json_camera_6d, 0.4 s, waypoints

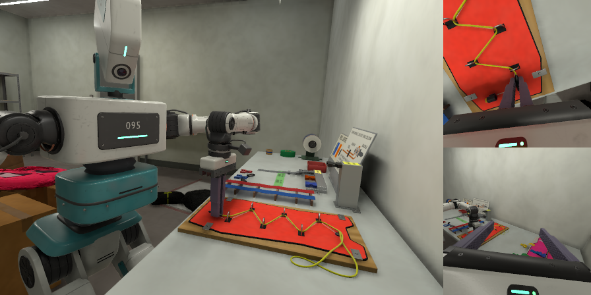R -311 -103 255, 97 13 23, 20 19 -96, 128. L -13 186 721, -4 99 15, -49 11 -86, 11. Base. Camera 1131, 5 -99 -16
{"right": {"position": [-0.311, -0.103, 0.255], "rotation": [0.165, -0.973, -0.161, 0.199, 0.193, -0.961], "gripper": 0.128}, "left": {"position": [-0.013, 0.186, 0.721], "rotation": [0.870, 0.112, -0.481, -0.492, 0.111, -0.864], "gripper": 0.011}, "base": [0.000, 0.000, 0.000]}

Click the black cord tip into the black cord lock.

{"right": {"position": [-0.312, -0.102, 0.255], "rotation": [0.166, -0.973, -0.161, 0.199, 0.193, -0.961], "gripper": 0.128}, "left": {"position": [-0.016, 0.184, 0.730], "rotation": [0.688, 0.146, -0.711, -0.723, 0.067, -0.687], "gripper": 0.000}, "base": [0.000, 0.000, 0.000]}
